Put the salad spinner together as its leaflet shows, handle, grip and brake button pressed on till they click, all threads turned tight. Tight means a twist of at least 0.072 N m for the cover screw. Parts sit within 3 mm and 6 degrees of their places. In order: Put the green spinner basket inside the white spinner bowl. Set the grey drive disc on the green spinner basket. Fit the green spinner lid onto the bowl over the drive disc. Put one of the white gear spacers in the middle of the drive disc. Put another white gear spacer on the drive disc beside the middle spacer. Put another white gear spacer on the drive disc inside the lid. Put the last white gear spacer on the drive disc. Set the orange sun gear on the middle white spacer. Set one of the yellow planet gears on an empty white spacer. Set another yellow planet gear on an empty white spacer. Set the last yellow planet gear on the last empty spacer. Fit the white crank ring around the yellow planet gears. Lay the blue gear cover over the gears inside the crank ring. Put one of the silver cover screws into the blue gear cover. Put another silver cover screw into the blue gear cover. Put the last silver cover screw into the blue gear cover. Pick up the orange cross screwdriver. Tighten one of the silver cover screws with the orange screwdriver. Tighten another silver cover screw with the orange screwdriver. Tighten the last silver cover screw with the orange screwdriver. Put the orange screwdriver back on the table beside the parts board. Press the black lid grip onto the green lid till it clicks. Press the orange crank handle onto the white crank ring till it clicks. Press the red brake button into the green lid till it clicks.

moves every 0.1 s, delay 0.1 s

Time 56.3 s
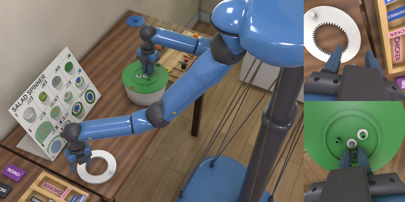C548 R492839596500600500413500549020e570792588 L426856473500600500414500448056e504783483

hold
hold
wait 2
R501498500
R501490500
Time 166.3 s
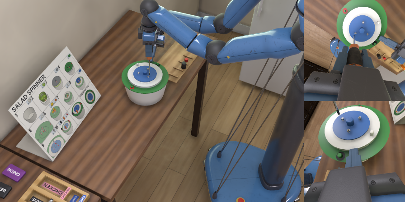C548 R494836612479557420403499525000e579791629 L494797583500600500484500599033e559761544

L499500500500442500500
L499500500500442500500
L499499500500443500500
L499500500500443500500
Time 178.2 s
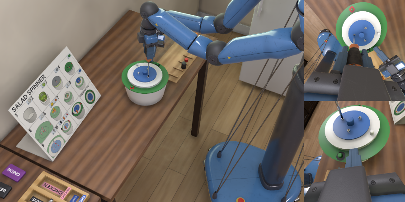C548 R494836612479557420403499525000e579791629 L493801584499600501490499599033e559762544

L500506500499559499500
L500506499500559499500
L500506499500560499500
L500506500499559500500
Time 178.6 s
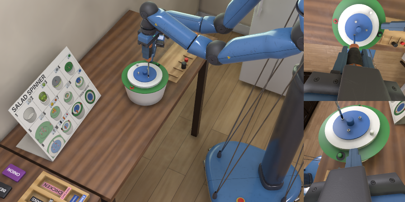C548 R494836612479557420403499525000e579791629 L493801584499600501562500578033e559762544

L500506500499559500500
L500506500499559499500
L499506500499559499500
L500506499499559499500
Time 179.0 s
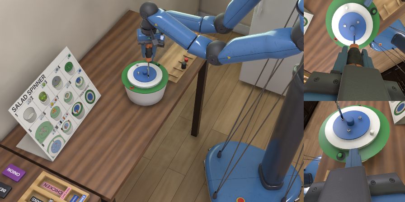C548 R494836612479557420403499525000e579791629 L493801584500600501599501490033e559761544

L500506499500559500500
L500506499500559500500
L500506499499559500500
L499506500499559499500
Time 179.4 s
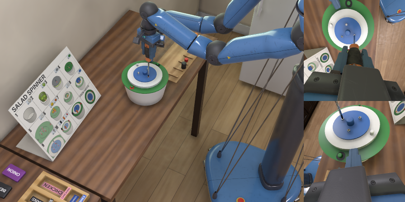C548 R494836612479557420403499525000e579791629 L493801584500600501564501423033e559762544

L499506500499559499500
L499506499499555499500
L500506499500535500500
hold
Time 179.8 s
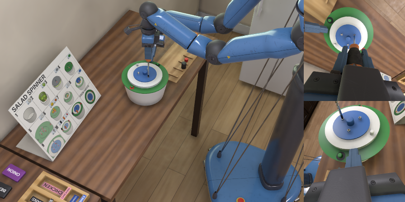C548 R494836612479557420403499525000e579791629 L493801584500600500483500401033e559761544

hold
L499506500
L499505500
L499501500499498499500
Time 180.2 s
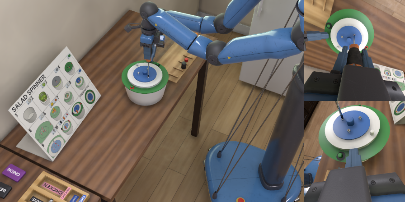C548 R494836612479557421403499525000e579791629 L493801583500600501473500404033e559762544

L499496500499491499500
L499495500500472499500
L500497500500454499500
L500500500500445500500
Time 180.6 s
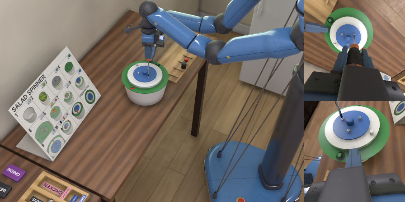C548 R494836612479557420403499525000e579791629 L493800583500600500502500400033e559761544

L499500501500443500500
L498500501500443500500
L498500501500443500500
L499501500500444499500
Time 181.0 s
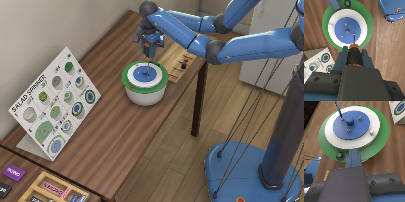C548 R494836612479557420403499525000e579791629 L493800583500600500584500445033e559761544

L499501500500443499500
L499500500500443500500
L499500501500444500500
L499500501500443500500
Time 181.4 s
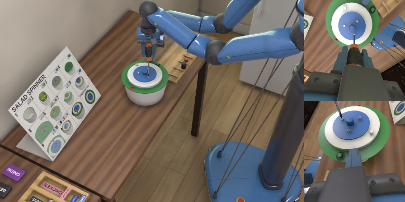C548 R494836612479557420403499525000e579791629 L493800583500600501596500528033e559761544

L499500500500443500500
L499500500500443499500
L499500500500443499500
L499500500500443500500
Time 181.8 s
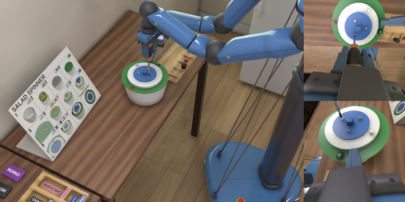C548 R494836612479557420403499525000e579791629 L493800583500600500541500591033e559761544

L499501500500444500500
L499501500500444500500
L499500500500443500500
L499500500500443500500
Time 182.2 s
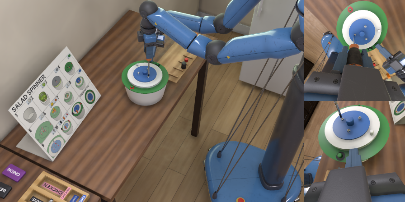C548 R494836612479557420403499525000e579791629 L493800583500600500458500591033e559761544

L499500500500443500500
L499500501500443500500
L499501501500447500500
L499504500500467500500
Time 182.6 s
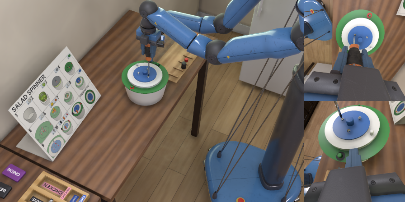C548 R494836612479557420403499525000e579791629 L493800583500600499404500529033e559761544

L500507500500493500500
L500506500500523500500
L500504500500546499500
L499504500499556499500
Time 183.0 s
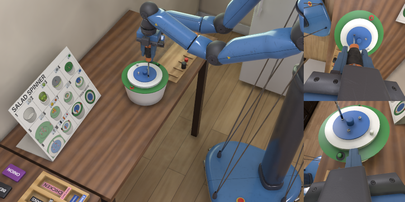C548 R494836612479557420403499525000e579791629 L493801583499600500409499543033e559762544

L499504500499558499500
L499504500499558499500
L500504500499559499500
L500504500499559499500
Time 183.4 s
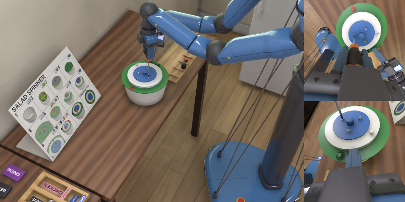C548 R494836612479557420403499525000e579791629 L493801584499600500473499596033e559762544

L500504500499558499500
L500504500499558499500
L500504500499559499500
L500504499499559499500
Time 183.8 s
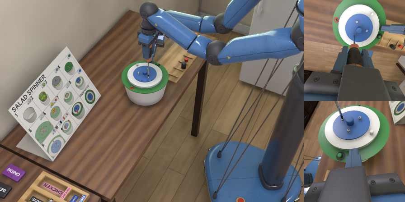C548 R494836612479557420403499525000e579791629 L493801584499600501566500575033e559762544

L500504499499558499500
L500504499499558499500
L500504499499558499500
L500504499499559499500
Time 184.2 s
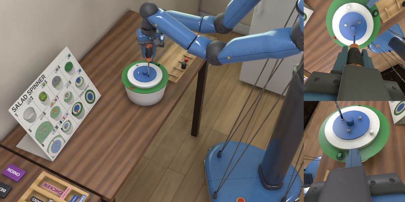C548 R494836612479557420403499525000e579791629 L493801584499600501600501499033e559762544

L500504499499559500500
L500504499499558500500
L499504500499558499500
L499504500499559499500
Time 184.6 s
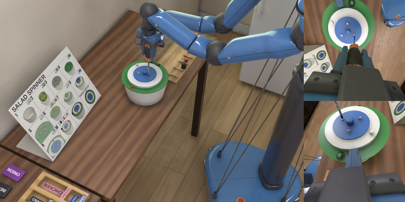C548 R494836612479557420403499525000e579791629 L493801584500600501571501430033e559762543

L500504499499559500500
L500504499500558500500
L499504499499554499500
L499504500499534499500
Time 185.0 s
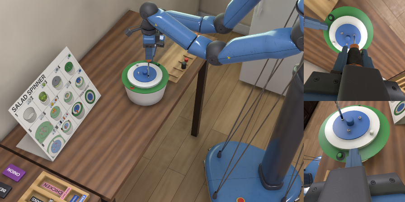C548 R494836612479557420403499525000e579791629 L493801583500600501493501400033e559762543

L500504500500513499500
hold
hold
L500499500499498499500
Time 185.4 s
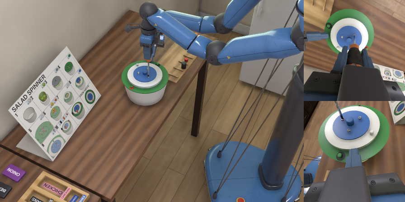C548 R494836612479557420403499525000e579791629 L493801583500600501473500404033e559762544

L500496500499491499500
L499496500500472499500
L499498501500454500500
L499499500500446500500
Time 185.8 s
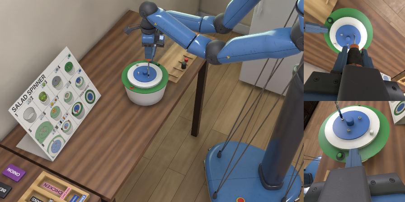C548 R494836612479557420403499525000e579791629 L493800583500600500513500401033e559761544

L499500500500443500500
L499500501500443500500
L499500501500443500500
L498500501500443499500
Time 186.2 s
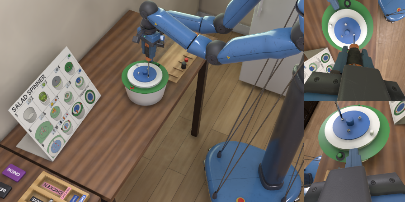C548 R494836612479557420403499525000e579791629 L493800583500600500584500445033e559762544

L498500500500443499500
L499500500500444500500
L499501500500444500500
L499501501500443500500
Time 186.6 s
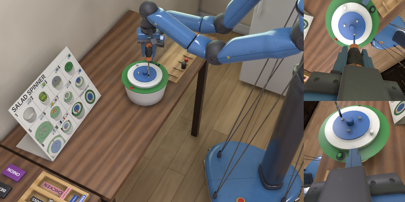C548 R494836612479557420403499525000e579791629 L493800583500600501596500528033e559762544

L499500501500443500500
L499500500500443500500
L499500500500443499500
L499500500500443499500
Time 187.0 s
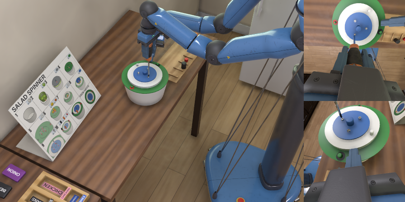C548 R494836612479557420403499525000e579791629 L493800583499600500551500586033e559762544

L499500500500443500500
L499500500500444500500
L499500500500443500500
L499500500500443500500
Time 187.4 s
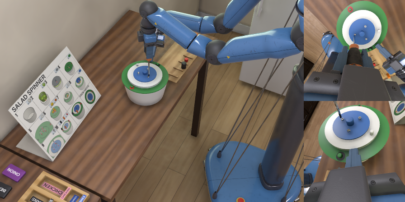C548 R494836612479557420403499525000e579791629 L493800583500600500468500595033e559761544

L499501500500443500500
L499501500500443500500
L499501500500447500500
L500504501500467500500
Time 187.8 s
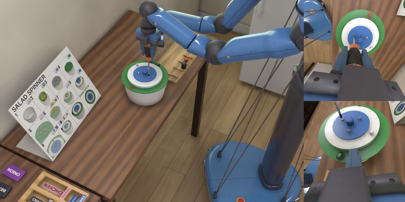C548 R494836612479557420403499525000e579791629 L493800583500600500407500537033e559761544

L500507501500493500500
L499506500500523500500
L499504500500546499500
L499504500500556499500
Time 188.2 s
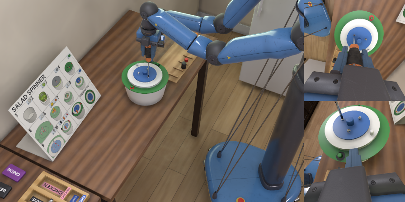C548 R494836612479557420403499525000e579791629 L493801583499600500414499552033e559762544

L500504500500558499500
L500504500499559499500
L500504501499559499500
L500504500499558499500
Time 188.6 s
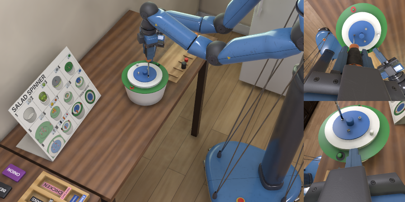C548 R494836612479557420403499525000e579791629 L493801584499600500484499599033e559762544

L500504500499558499500
L500504500499559499500
L500504500499559499500
L500504499499559499500
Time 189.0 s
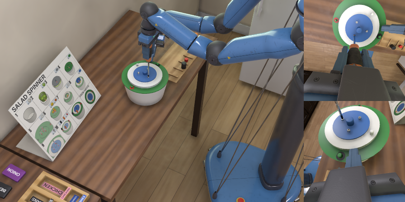C548 R494836612479557420403499525000e579791629 L493801584499600501566500576033e559762544

L500504499499558499500
L500504499499558499500
L500504499499559499500
L500504499499559499500
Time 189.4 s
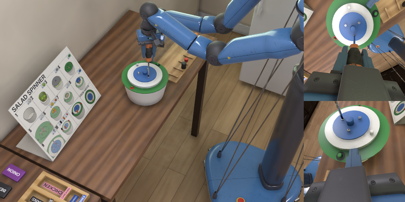C548 R494836612479557420403499525000e579791629 L493801584499600501600501498033e559762543

L500504499499559500500
L500504499499558500500
L499504499499558500500
L499504499499558500500
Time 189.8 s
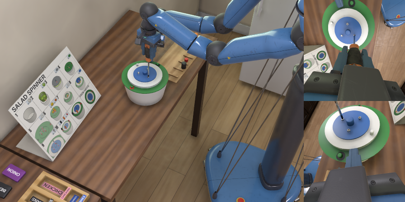C548 R494836612479557420403499525000e579791629 L493801584500600501563501422033e559762543

L499504499499559500500
L499504500499559500500
L499504500499555500500
L499504500499534500500
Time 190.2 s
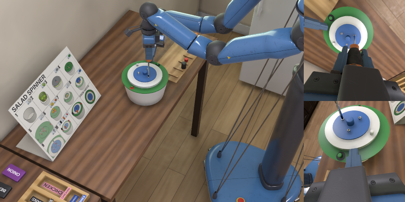C548 R494836612479557420403499525000e579791629 L493801583500600500483500401033e559762544

L499503500500512500500
L499503500500503499500
hold
hold
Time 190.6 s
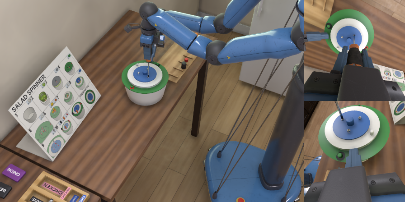C548 R494836612479557420403499525000e579791629 L493801583500600500473500404033e559762544

L499499500500498500500
L499496500500491500500
L499496500500472500500
L499498500500454499500
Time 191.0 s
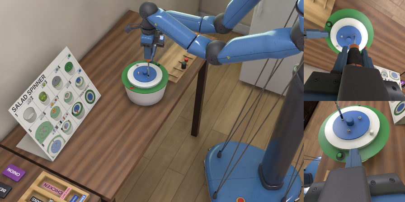C548 R494836612479557420403499525000e579791629 L493800583500600500485500401033e559762544

L499500500500446499500
L499500501500443500500
L499500501500443500500
L499500501500443499500
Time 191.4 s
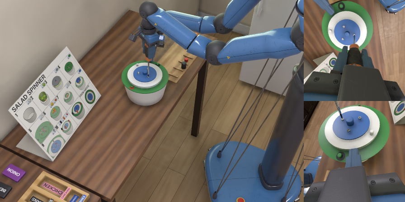C548 R494836612479557420403499525000e579791629 L493800583500600501562500421033e559762544

L499500500500443499500
L499500500500444500500
L499500500500443500500
L499500501500443499500
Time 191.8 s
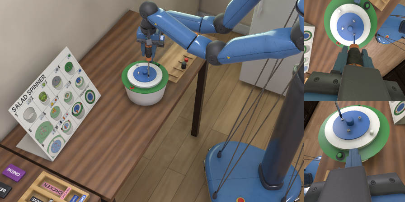C548 R494836612479557420403499525000e579791629 L493800583500600501600500507033e559762544

L498500501500443499500
L498500500500443500500
L499501500500443500500
L500501500500444499500
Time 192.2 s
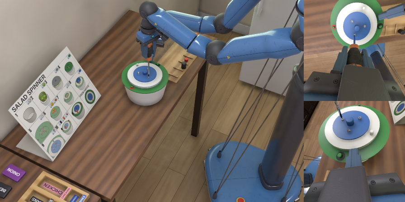C548 R494836612479557420403499525000e579791629 L493800583499600501560500580033e559762544

L499500500500443499500
L499500500500443500500
L499500500500443500500
L499500500500443500500
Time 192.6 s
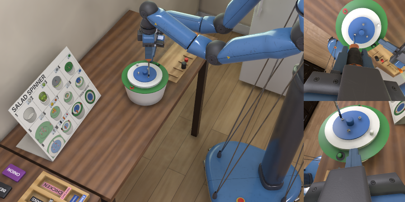C548 R494836612479557420403499525000e579791629 L493800583500600500478500598033e559762544

L499500500500443500500
L499500501500444500500
L499500501500443500500
L499501500500447500500
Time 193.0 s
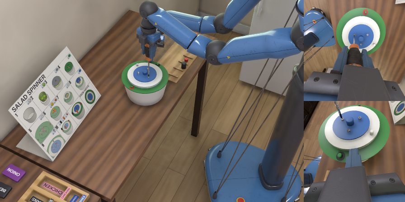C548 R494836612479557420403499525000e579791629 L493800583499600500412500547033e559761544

L500505500500467500500
L499508500500492500500
L499506500500522500500
L499503500500546499500
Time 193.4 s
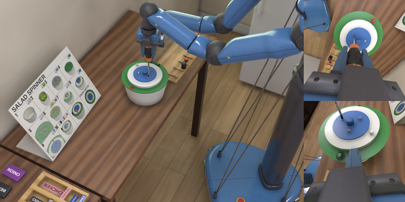C548 R494836612479557420403499525000e579791629 L493801583499600500403499526033e559762544

L499503500500557499500
L499503501500558499500
L500503501499558499500
L500503501499559499500
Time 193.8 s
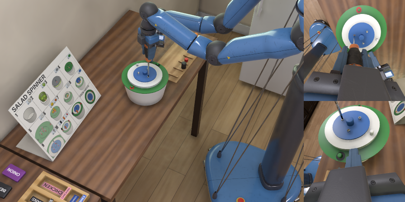C548 R494836612479557420403499525000e579791629 L492801583499600500463500593033e559762544

L500503500500559499500
L500503500500559499500
L500503500499559499500
L500503500499558499500
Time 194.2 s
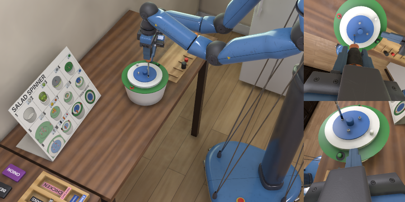C548 R494836612479557420403499525000e579791629 L492801584499600501548500588033e559762544

L500503500499558499500
L501503500499559499500
L500503499499559499500
L500503499499558499500
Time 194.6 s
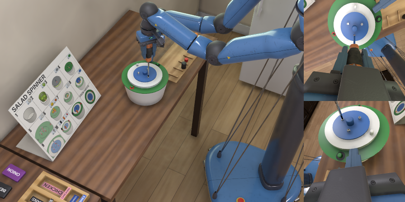C548 R494836612479557420403499525000e579791629 L493801584499600501598500520033e559762544

L500504499499558499500
L500504499499558500500
L500504499499559500500
L500503499499559500500
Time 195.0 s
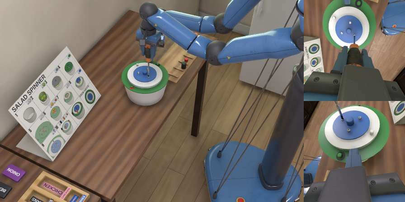C548 R494836612479557420403499525000e579791629 L493801584500600501578501438033e559762543

L499503499499559500500
L499504499499558500500
L499503499499558500500
L499503499499555500500
